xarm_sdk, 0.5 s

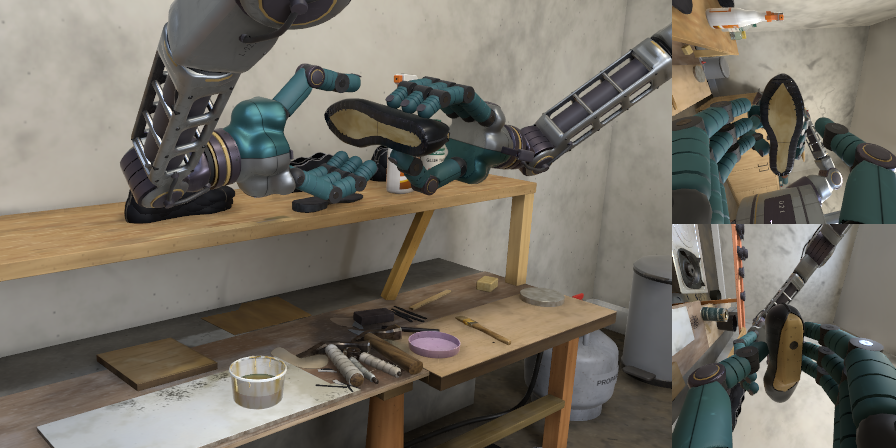R 644 75 462, -1 99 15, -9 -15 98, 53, tips 0 -41 232, 37 40 235, 0 41 234, -37 43 234. L 724 140 468, -2 -99 15, -8 15 98, 110, tips 0 70 232, 37 -67 235, 0 -69 235, -37 -68 234. Camera -190 922 587, 75 -62 -23, -64 -77 3
right.set_servo_cartesian([644.5, 75.4, 461.6, 81.2, 5.4, 179.9])
right.set_gripper_position(225)
right.move_thumb(0.0, -40.6, 231.6)
right.move_index(36.8, 39.6, 234.8)
right.move_middle(0.0, 41.0, 234.5)
right.move_ring(-36.8, 42.9, 234.0)
left.set_servo_cartesian([723.8, 140.4, 467.8, 81.2, -4.8, -0.2])
left.set_gripper_position(463)
left.move_thumb(0.0, 69.5, 232.0)
left.move_index(36.8, -67.3, 234.6)
left.move_middle(0.0, -68.6, 234.8)
left.move_ring(-36.8, -67.6, 234.5)

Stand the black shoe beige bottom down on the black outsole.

right.set_servo_cartesian([672.1, 53.6, 462.4, 87.9, 0.9, 174.1])
right.set_gripper_position(162)
right.move_thumb(0.0, -13.9, 222.6)
right.move_index(36.9, 23.0, 230.7)
right.move_middle(0.0, 26.5, 231.3)
right.move_ring(-36.9, 30.4, 231.1)
left.set_servo_cartesian([724.5, 208.7, 457.1, 81.2, -4.8, -0.2])
left.set_gripper_position(492)
left.move_thumb(0.0, 74.2, 232.4)
left.move_index(36.9, -71.0, 234.5)
left.move_middle(0.0, -71.5, 234.8)
left.move_ring(-36.9, -70.8, 234.5)
